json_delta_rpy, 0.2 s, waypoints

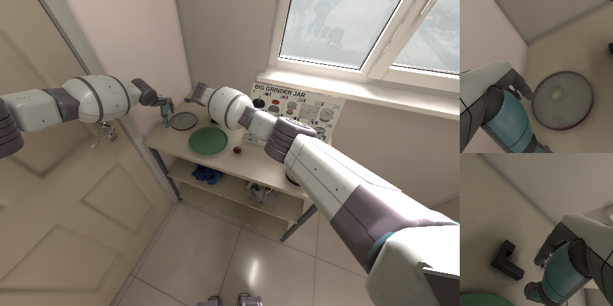R 917 -7 887, -1 -19 -98, 91 -42 7, 20, tips 21 30 153, 23 86 155, 9 54 93. L 900 271 911, 0 1 -100, -99 11 0, 67, tips 21 2 154, 21 -118 154, 9 -54 93. Base. Camera 130 -6 1523, 63 -5 -78, -7 -100 0

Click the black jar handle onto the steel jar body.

{"right": {"position": {"x": 9.2, "y": 2.3, "z": -19.0}, "rotation": {"roll": 0.0, "pitch": 0.0, "yaw": -0.5}, "grip": 0.17, "thumb": {"thumb_x": 0.0, "thumb_y": -0.4, "thumb_z": 0.1}, "index": {"index_x": -0.1, "index_y": 0.4, "index_z": 0.0}, "middle": {"middle_x": 0.0, "middle_y": 0.0, "middle_z": 0.1}}, "left": {"position": {"x": 0.0, "y": -0.1, "z": 0.0}, "thumb": {"thumb_x": 0.4, "thumb_y": -0.5, "thumb_z": -0.2}, "index": {"index_x": 0.2, "index_y": 0.7, "index_z": 0.5}, "middle": {"middle_x": 0.0, "middle_y": 0.0, "middle_z": 0.1}}, "base": {"forward": 0.1, "left": 0.1, "turn_left": 0.0}}
